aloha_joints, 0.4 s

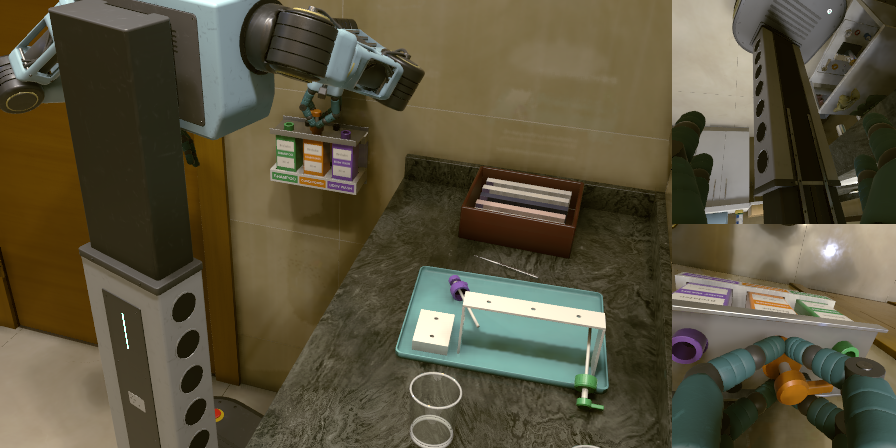R joints 62 9 -73 74 -111 81 120, 487 60 960, -2 25 -97, -49 84 23, 0, tips 20 -6 128, 19 7 129, -19 4 127, -19 -9 129. L joints -41 40 9 137 -112 105 -32, 156 229 924, -41 -39 -82, 54 -83 13, 112, tips 19 66 131, 19 -66 131, -19 -66 131, -19 66 131. Torso joints 804. Base. Camera -816 -959 1644, 69 51 -51, 60 -80 1
[-0.708, 0.692, 0.165, 2.392, -1.952, 1.839, -0.551, 1.00, 0.019, 0.066, 0.131, 0.019, -0.066, 0.131, -0.019, -0.066, 0.131, -0.019, 0.066, 0.131, 1.088, 0.149, -1.279, 1.290, -1.946, 1.408, 2.100, 0.00, 0.020, -0.006, 0.128, 0.019, 0.007, 0.129, -0.019, 0.004, 0.127, -0.019, -0.009, 0.129, 0.804, 0.000, 0.000, 0.000]

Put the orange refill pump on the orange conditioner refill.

[-0.710, 0.692, 0.166, 2.392, -1.953, 1.838, -0.552, 1.00, 0.019, 0.066, 0.131, 0.019, -0.066, 0.131, -0.019, -0.066, 0.131, -0.019, 0.066, 0.131, 1.093, 0.147, -1.276, 1.291, -1.940, 1.416, 2.102, 0.00, 0.019, -0.003, 0.126, 0.019, -0.004, 0.124, -0.019, -0.004, 0.123, -0.019, 0.002, 0.124, 0.804, 0.000, 0.000, 0.000]
